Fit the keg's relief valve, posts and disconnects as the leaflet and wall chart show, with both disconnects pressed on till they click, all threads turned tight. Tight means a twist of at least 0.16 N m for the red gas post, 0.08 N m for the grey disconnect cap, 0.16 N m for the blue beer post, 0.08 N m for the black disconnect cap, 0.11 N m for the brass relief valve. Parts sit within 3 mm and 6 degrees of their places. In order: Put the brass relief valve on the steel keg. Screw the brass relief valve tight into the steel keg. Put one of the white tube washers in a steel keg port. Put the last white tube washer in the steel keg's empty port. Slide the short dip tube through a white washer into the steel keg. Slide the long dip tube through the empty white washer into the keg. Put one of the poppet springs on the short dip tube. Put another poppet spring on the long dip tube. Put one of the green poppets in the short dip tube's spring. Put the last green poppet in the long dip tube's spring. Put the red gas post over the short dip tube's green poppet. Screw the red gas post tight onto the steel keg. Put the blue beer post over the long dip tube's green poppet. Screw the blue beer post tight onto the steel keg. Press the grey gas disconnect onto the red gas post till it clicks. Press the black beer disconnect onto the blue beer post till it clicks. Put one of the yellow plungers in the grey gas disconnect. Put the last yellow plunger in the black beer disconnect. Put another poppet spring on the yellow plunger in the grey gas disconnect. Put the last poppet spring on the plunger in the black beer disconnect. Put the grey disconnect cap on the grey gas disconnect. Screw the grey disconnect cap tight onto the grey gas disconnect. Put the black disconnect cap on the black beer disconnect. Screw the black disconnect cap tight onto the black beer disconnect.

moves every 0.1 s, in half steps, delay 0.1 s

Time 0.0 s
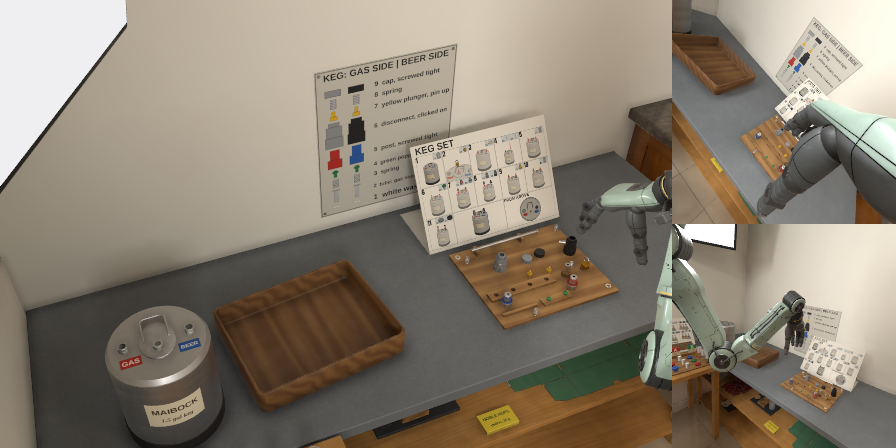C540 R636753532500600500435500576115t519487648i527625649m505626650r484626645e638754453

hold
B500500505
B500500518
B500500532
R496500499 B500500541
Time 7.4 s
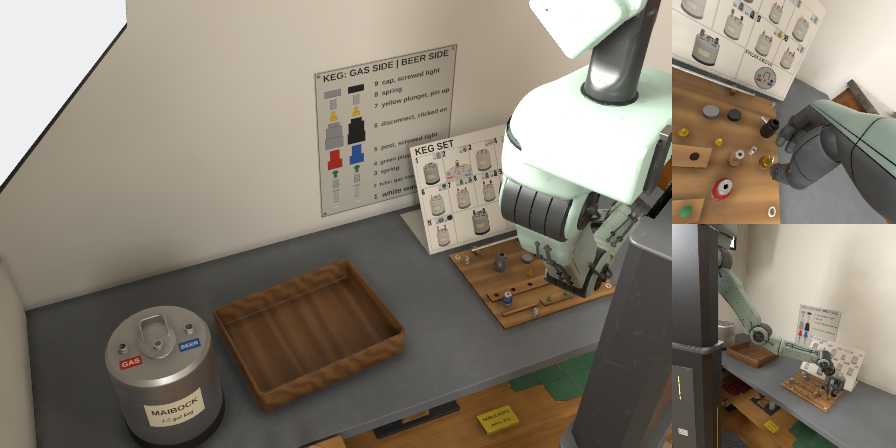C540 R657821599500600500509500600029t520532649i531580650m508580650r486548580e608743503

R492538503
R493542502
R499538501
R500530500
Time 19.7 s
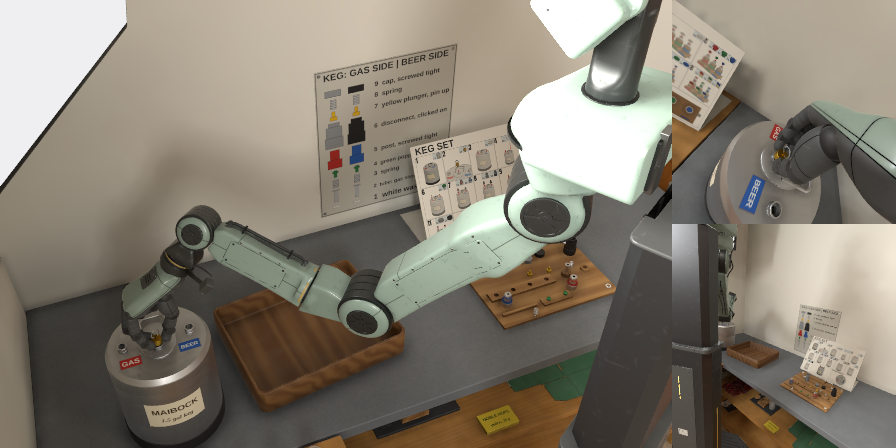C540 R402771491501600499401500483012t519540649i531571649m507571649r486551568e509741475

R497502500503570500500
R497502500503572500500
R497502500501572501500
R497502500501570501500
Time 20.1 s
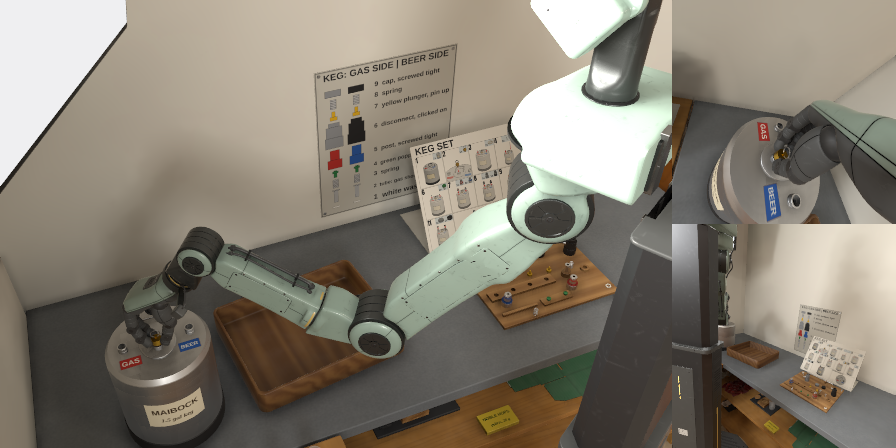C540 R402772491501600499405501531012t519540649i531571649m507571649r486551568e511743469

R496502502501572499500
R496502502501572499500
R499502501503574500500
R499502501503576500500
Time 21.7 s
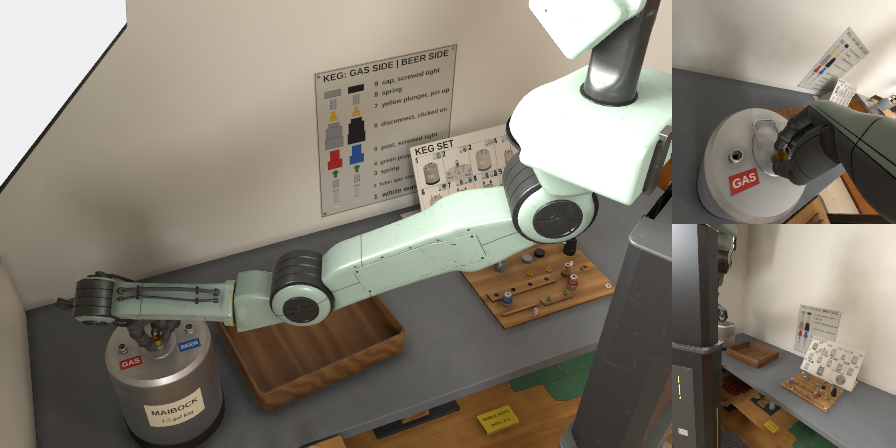C540 R402772490500600500541500591014t519539649i531572649m507572649r486551568e479707458

R499500501500484500500t501500500i500501500m500501500
R499500501500470500500t500498500i500503500m500503500
R500500500500464500500t500496499i500504500m500504500
R501500501500464500500
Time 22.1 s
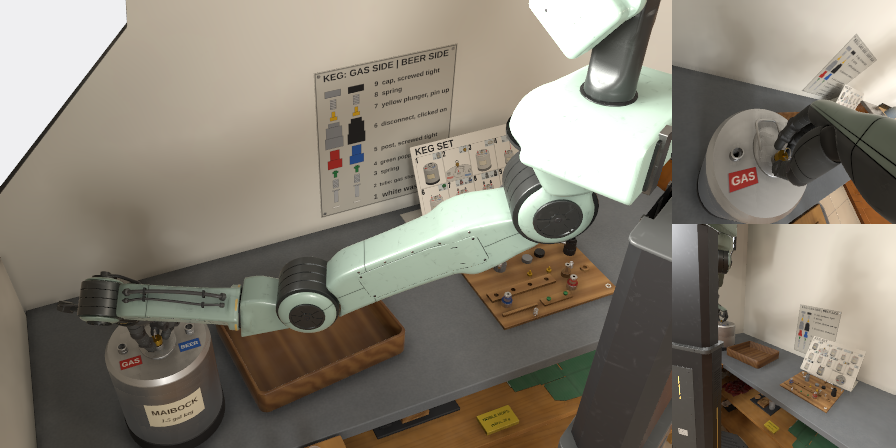C540 R401772491500600500531500595018t519537649i531573649m507574649r486551568e482714458

R501500501500464500500r500499502
R501500499500460500500t501500500i500501500r500498506
R501500499500448500500t501500501i500501501m501501501r500499506
R500502500500436500500r500499507
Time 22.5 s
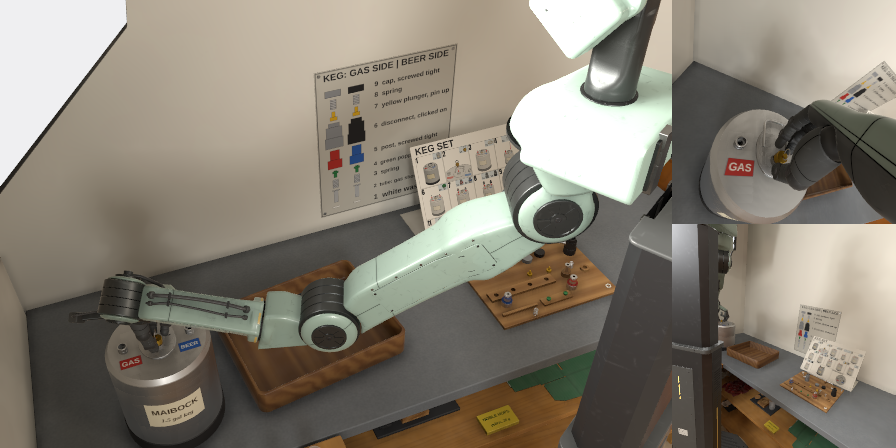C540 R402771491501600500496500600024t519534648i531577649m507577649r486550572e493729458

R501500501499430501500i500501500r500499506
R501500501499428501500
R500500500500426503500
R500502500499426501500r500500501
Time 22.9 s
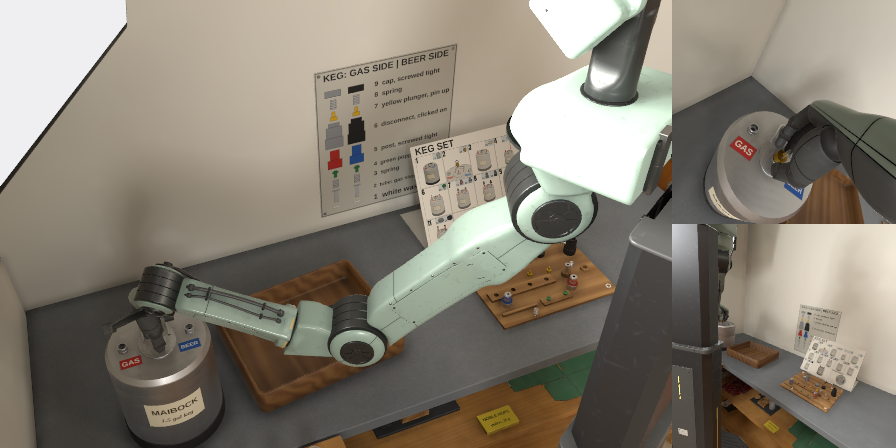C540 R402771491501600500451501587025t519534649i531578650m508578650r486549578e502738461

R500502500499428501500
R499500501499430501500
R500500503499432501500
R500498503497432500500
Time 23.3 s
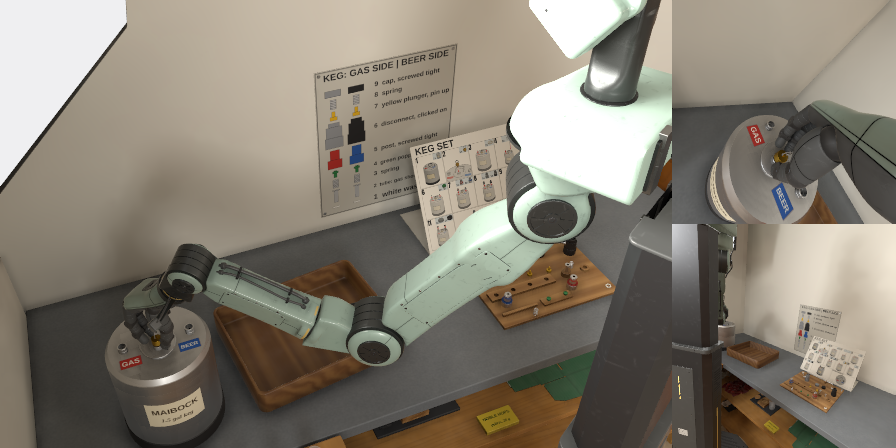C540 R402772491501600501412500547025t519534649i531578650m508578650r486549579e510743466

R500500500497430500500
R499500501497430500500
R499500501497430500500
R500500500497430500500
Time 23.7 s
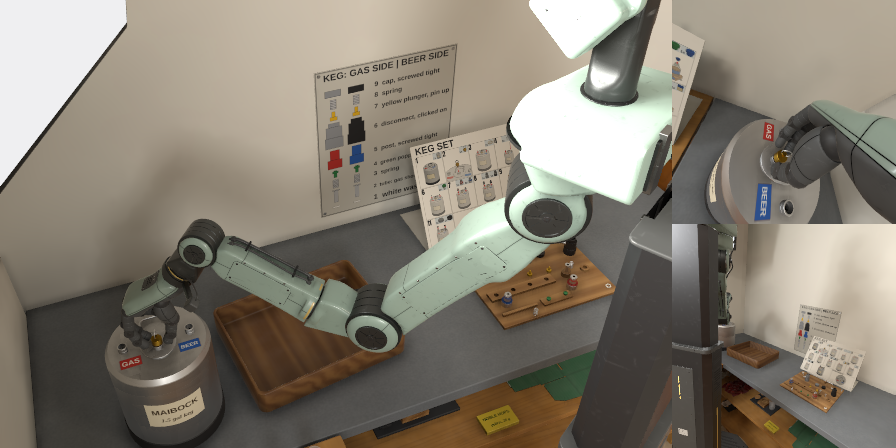C540 R402772491500600501401500488025t519534649i531578650m508578650r486549579e508740476

R500500500497444500500t500504500i500498501m500496500
R499500501497470500500t500506500i500496501m500494500
R500500500499488499500t500506500i500495500m500494500
Rt500501500i500493500m500494500
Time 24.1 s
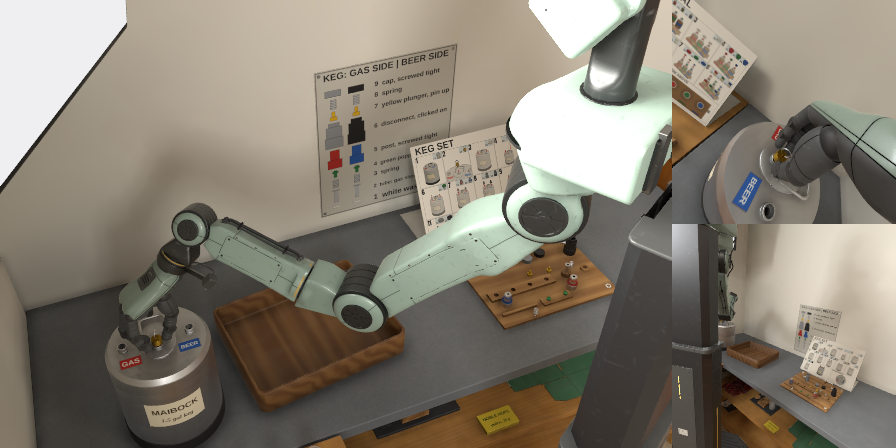C540 R401772491500600500410500456020t519536649i531576651m508575650r486549579e505736480

R500500500499514499500t500500499i500493499m500494499
R500500500499542499500i499493499m500499499
R500500500500564500500t501508498i499498499m500498499
R501500499501570501500t502514497i499497499m499496498r500500497
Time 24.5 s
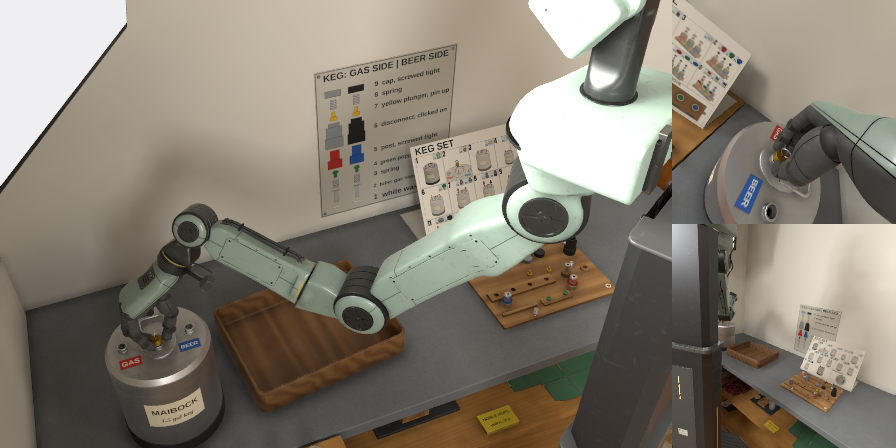C540 R401772491501600500403501475015t519536649i531569650m508570650r486549579e508740476

R503498500501570501500t502519495i499495498m499493497
R500498500500570500500t502516496r500500496
R497500500501570499500i498492497m500492497r500500497
R497498500503572500500r500500497
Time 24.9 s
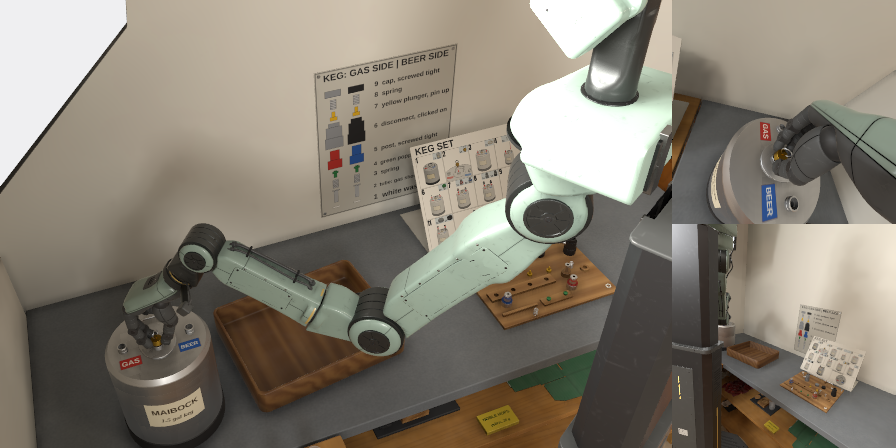C540 R402772491500600499403500522012t519539648i532571650m508570650r486549576e511743470

R499498499503572500500t503515496i498493498r500500497
R499498499501572499500r500501497
R497498500501572499500
R497500500501572499500r500501497
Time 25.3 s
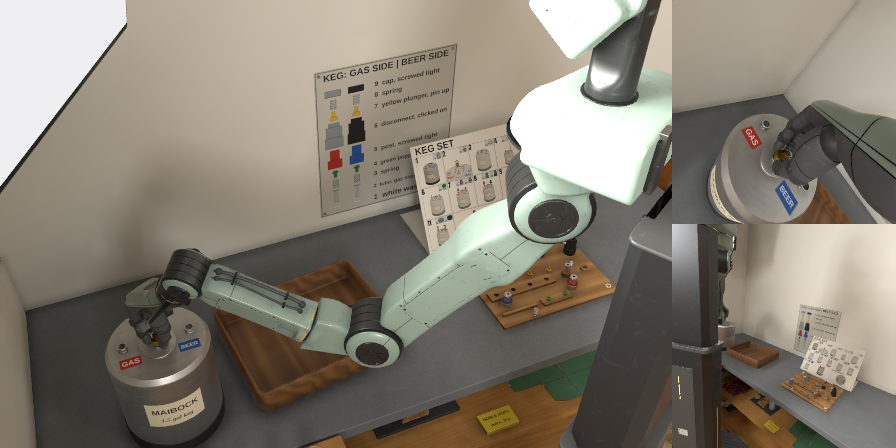C540 R402772491500600499429501571012t519539649i531570650m508570650r486549572e507742463

R497500500501574499500
R497498500501576499500m500494497r500501497
R497498500501568499500
R497498500501558499500
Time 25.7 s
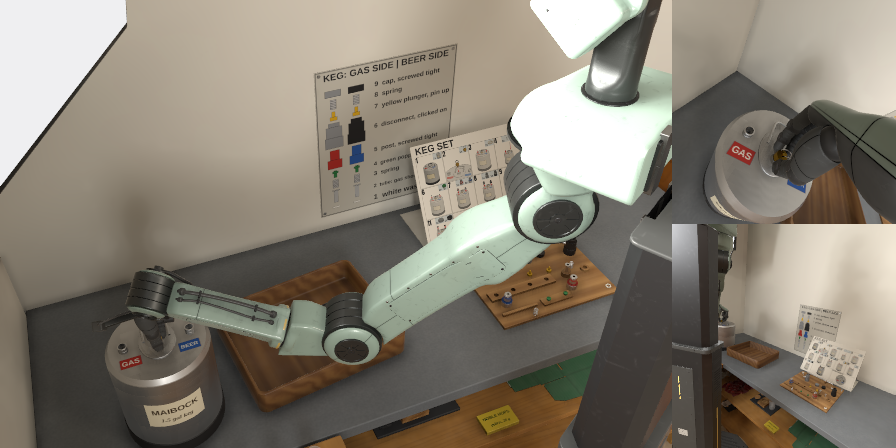C540 R402772491500600499479501598012t518538649i531570650m508569650r486550569e497732459

R497498500501552499500
R497498500500548497500t503513497i499495498m499494498r500501500
R497498500499534499500t501506499i500498499m500497499
R499498501500518500500t500499500i499500500m501500500r500499500
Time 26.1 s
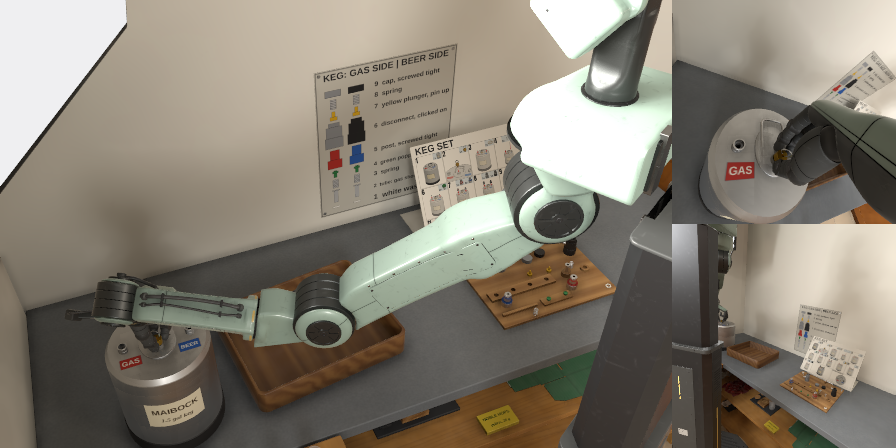C540 R402772491500600500523500597012t518539649i531570650m508570650r486551568e484717458

Ri500501500m501500500r500499500
Rt501499500m500501500
R499502499499482499500i500501500
R499502499499462499500t501499499i500503500m500502499
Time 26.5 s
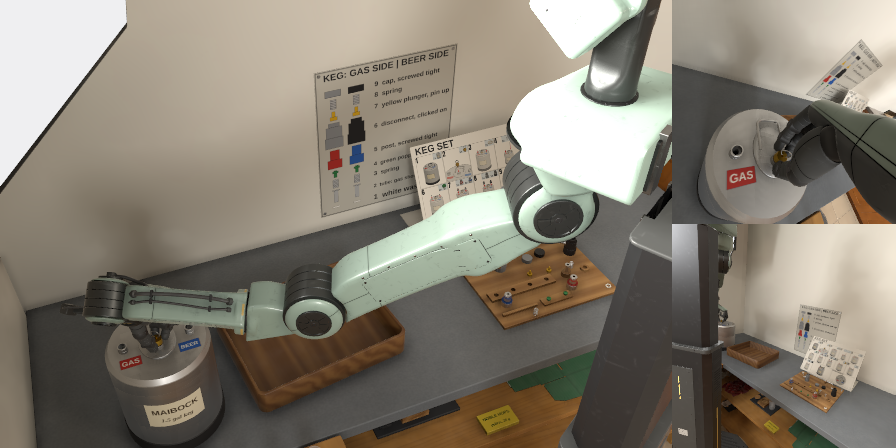C540 R402772491500600500526500596016t517536649i531571650m509572651r486551568e485718458

R500500500500452500500t501495499i500507500m500507499r500499502
R500500500500450500500m500508499r500499506
R503502500500442500500t501498500m500505500r500499508
R503502500500432500500t501501500m500501500r500499507
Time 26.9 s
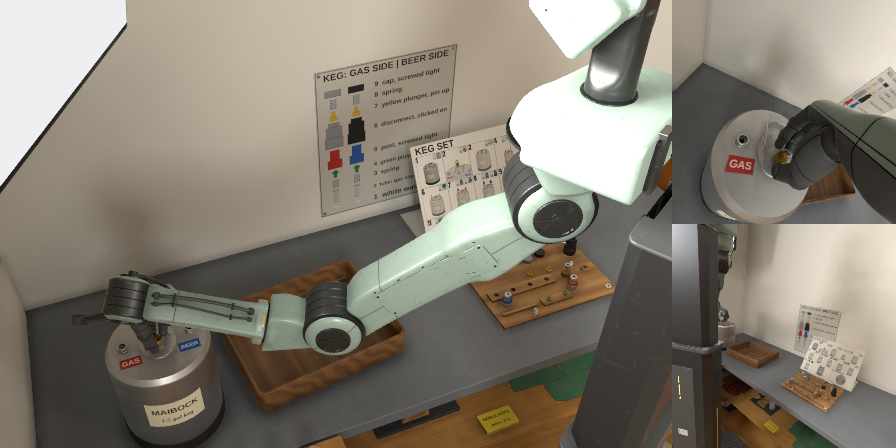C540 R401772491500600500495500600026t518532648i531577650m508578650r486550570e492727458

R501500501500426500500r500499506
R501500501499426501500t501502500m500499500
R500500500499428501500
R500500500499428501500
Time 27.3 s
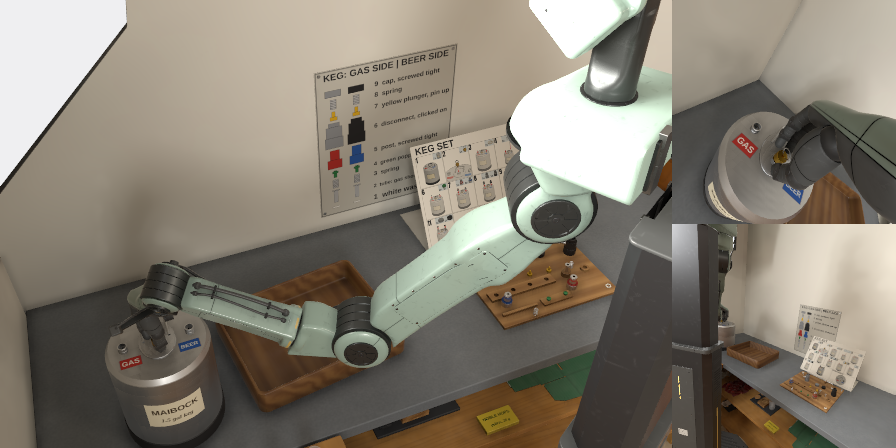C540 R402772491501600500443500582026t519533648i531578650m508579650r486548579e504739461

R500502500499428501500
R501502501497430500500
R500500503497430500500
R499500501497430500500
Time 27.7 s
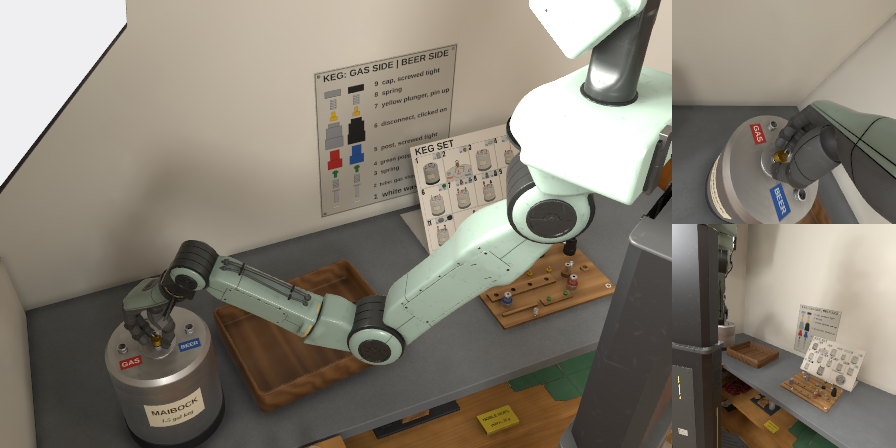C540 R402772491501600501406500533025t520534648i531578650m509578650r486548579e511743469

R500500500497430500500
R500500500497430500500
R499500501497430500500
R499500501497436500500i500497500m500498500
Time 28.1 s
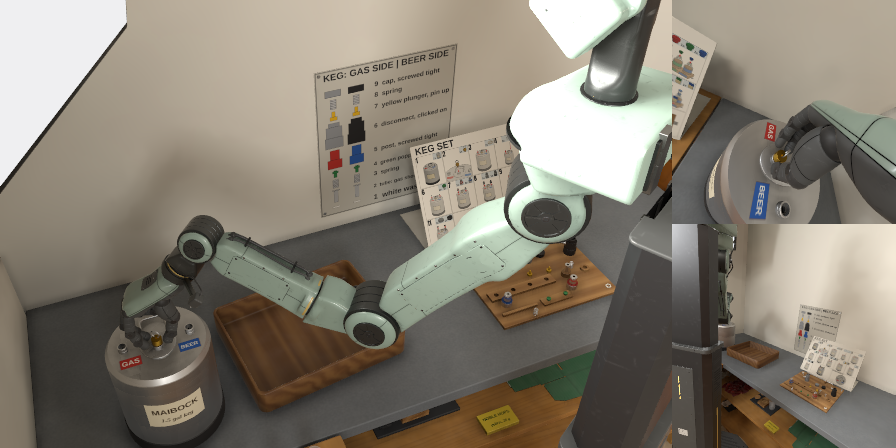C540 R402772491500600501401500486025t520534648i531578650m509578650r486548579e509741475

R501500501497460500500t500503500i500494500m500495500
R500500500497482500500
Rt500503500i500494499m500495500
R501500499499500499500t500499500i500494500m500495500
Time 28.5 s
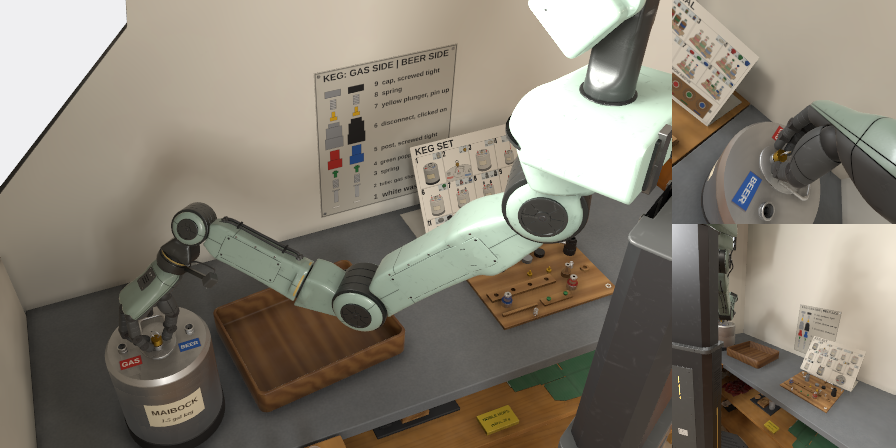C540 R401772491499600500411500455019t520536648i531573650m509574650r486548579e505736480

Rm500495500
R500500500i499500500m500495500
R501500501500508500500t500505499i499498498m499499499
R501500501500534500500t501510498i499495498m499497498r500501497
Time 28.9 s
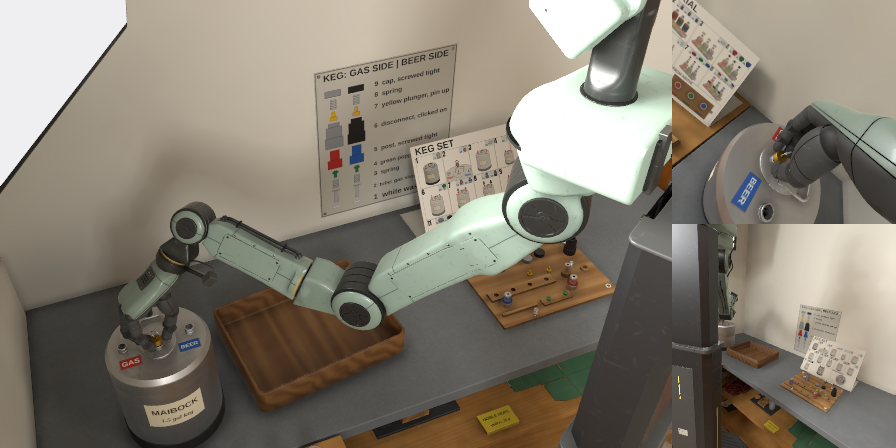C540 R401772491500600500411500455016t520535648i531570651m509570650r486548579e504735480

R501500501501558499500t501510498r500500496
R500500500501568499500t501510498i499494498m500496498
R500500500500572500500t501510498i498493498m500495498r500500497
R500500500501572501500t502512497i498492497r500500497
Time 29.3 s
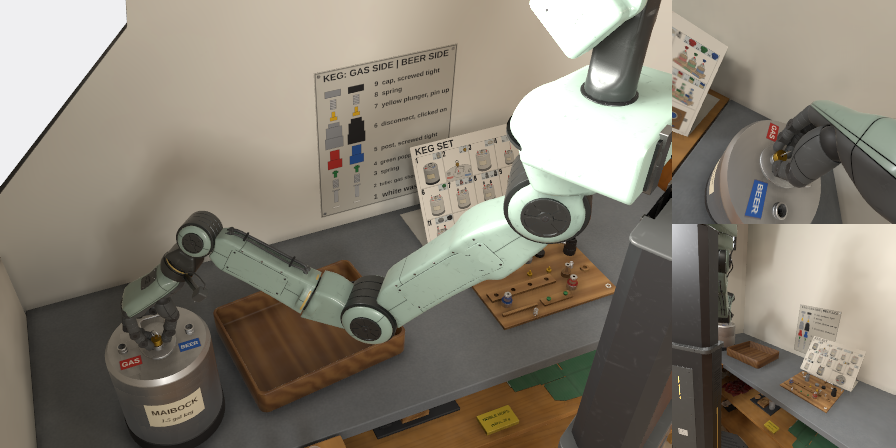C540 R402772491501600499400501498013t519537648i531569650m508569649r486548575e510742473

R500500500503570500500r500500497
R500500500503570500500r500501497
R500500500501570499500r500501497
R500500500501570499500
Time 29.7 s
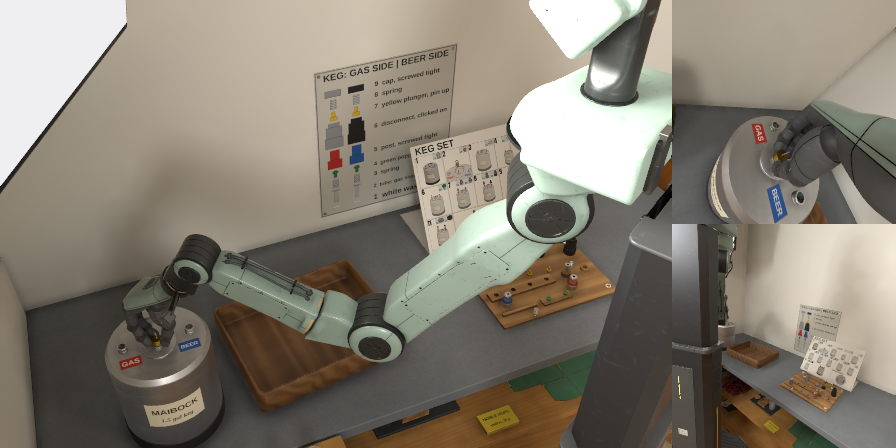C540 R402772491500600499414500551012t519538648i531569650m508569649r486549571e509743465

R499500499503572500500r500501497
R499498499501574499500
R499498499501574499500
R499500499501574499500t503512497r500501499
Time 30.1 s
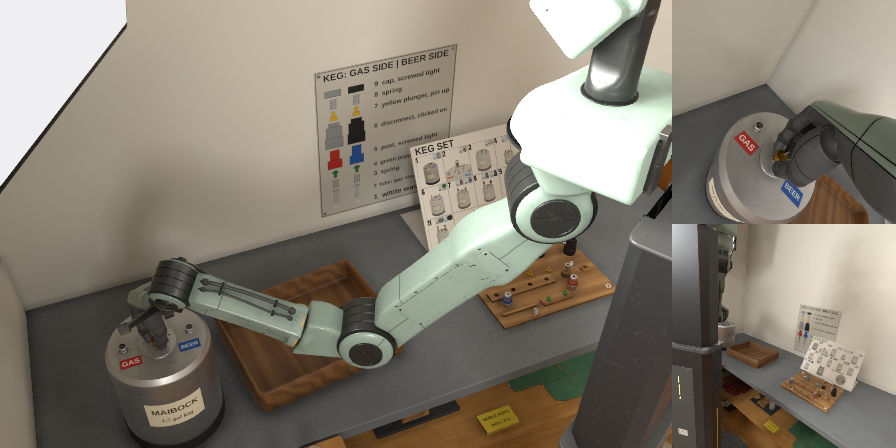C540 R402772491500600499454501589012t518538648i531569650m508569649r486550568e501736460

R499498499501570499500
R499498499501560499500
R499498499501554499500
R497498500499552499500
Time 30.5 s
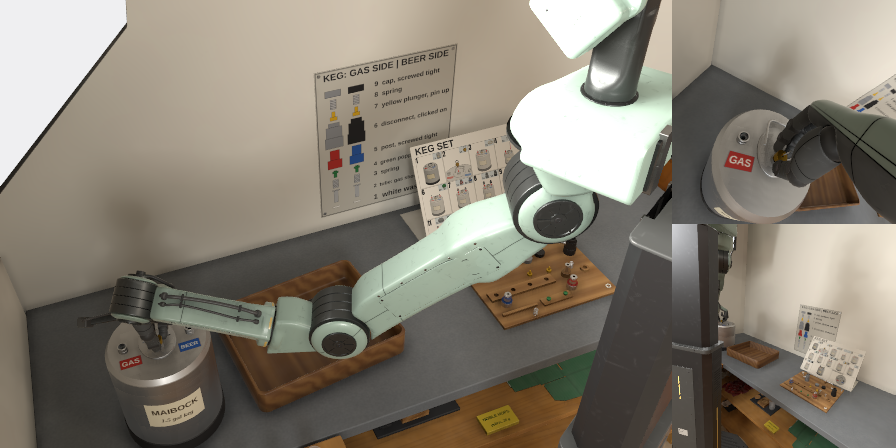C540 R402772491500600500503500600012t518538648i531569650m508569649r486551567e489724458

R497498500499540499500t502506499i499496499m500498499
R500500500499522499500t501500500i500499500m500499500
Rt500499500i500501500m500501500
R499500499500502500500
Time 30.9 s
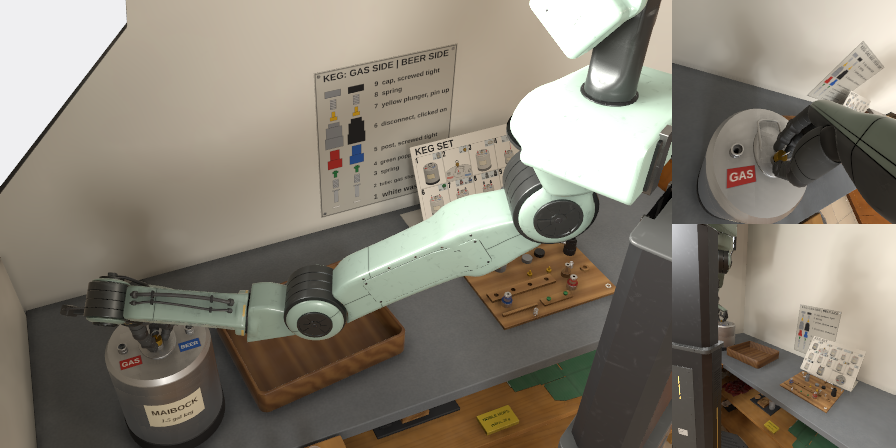C540 R402772491500600500528500596014t517536649i531569650m508570650r486551567e483715458

R499500499500488500500t501499500i500501500m500501500
R499500499499468499500i500501500m500501500
R500500500500454500500t501496500i500505500m500505500r500500501
R501500501500450500500t501497500i500507500m500508500r500498506
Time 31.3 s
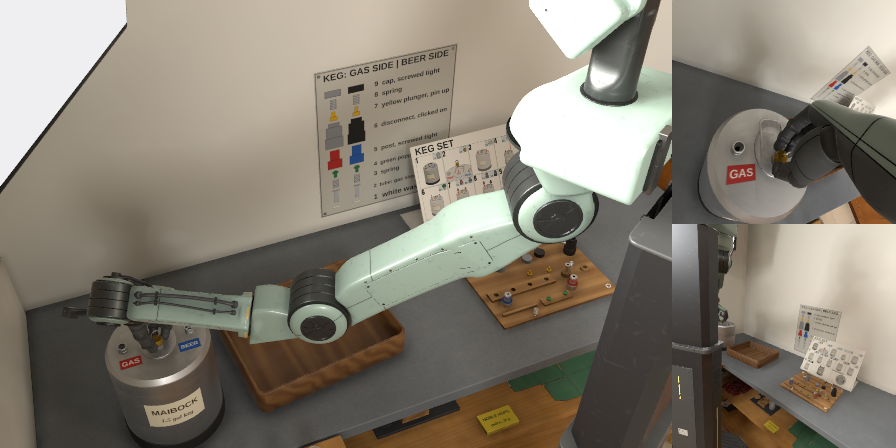C540 R402772491500600500517500598017t518535649i531571650m508572650r486551567e486720458

R503502500500446500500t501499500r500499506
R500502500500434500500t501501500m500503500r500499507
R500502500500426500500r500499506
R501500501499426501500m500499500r500499505
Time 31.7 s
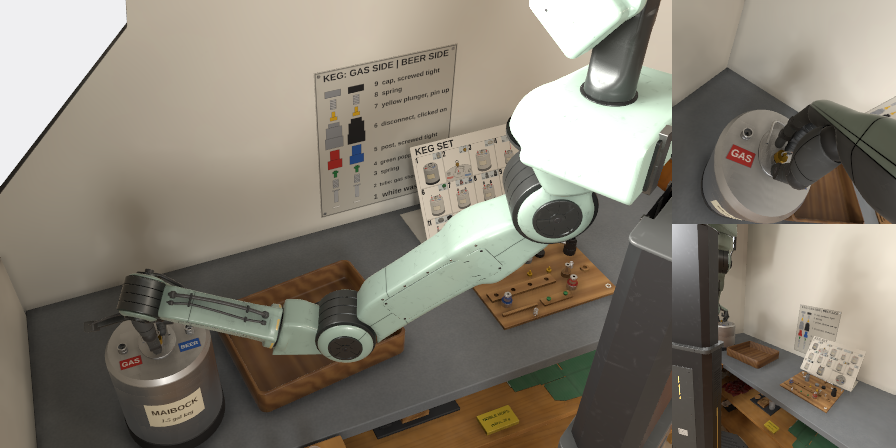C540 R402772491501600500466500594026t519533649i531578650m508579650r486550575e501736460

R501500501499428501500r500499503
R501500501499428501500i499500500
R500500500499428501500r500500501
R500500500499430501500
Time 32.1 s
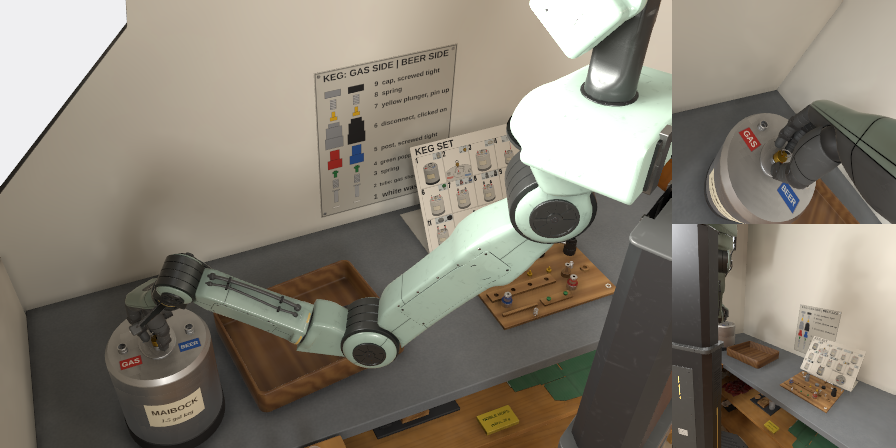C540 R402772491501600501421500561025t519534649i531578650m508578650r486548579e509743465

R500502500497430500500
R500502503497430500500
R500500503497430500500
R499500501497430500500
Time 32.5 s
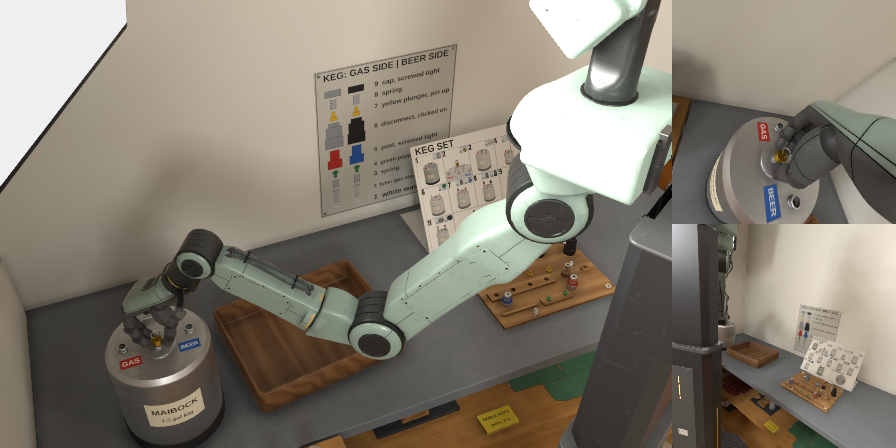C540 R402772491501600501402500517025t519534649i530578650m508578650r486549580e511743470

R499500501497430500500
R500500500497432500500t500501500i500499500m500499500
R500498500497452500500t500504500i500495500m500495500
R500500500496478499500t500505500
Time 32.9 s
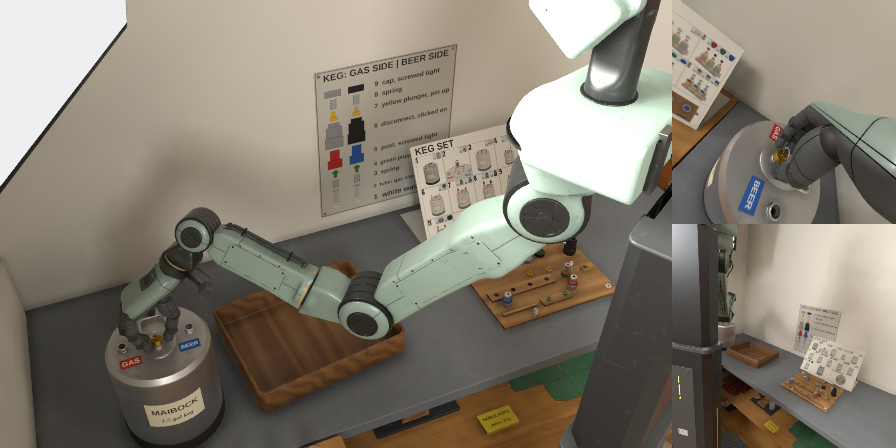C540 R402772491500600501407500464025t519534649i530578650m508578650r486549580e506738478

Ri500495500m500495500
Rt500499500i500494500m500495500
R500500500500524500500m500495500
R500500500500554500500i500500499m500495500
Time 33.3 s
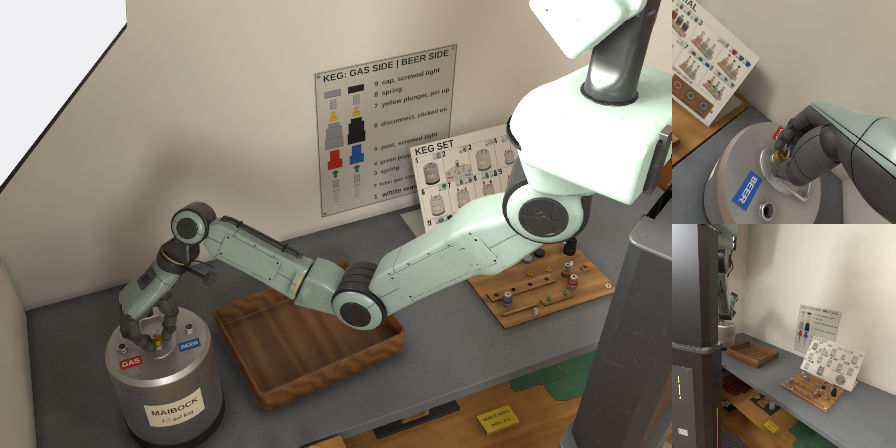C540 R402772491500600500411500455016t519537649i531572650m508572650r486549580e504736480

R503500500500568500500t500501500i500498500m500499500
R503500500501570499500t501507499i499495499m500498499r500500499
R503500500501570499500t501512497i499492498m500495497r500500496
R500500500503570500500t502515496i498491497m500492496
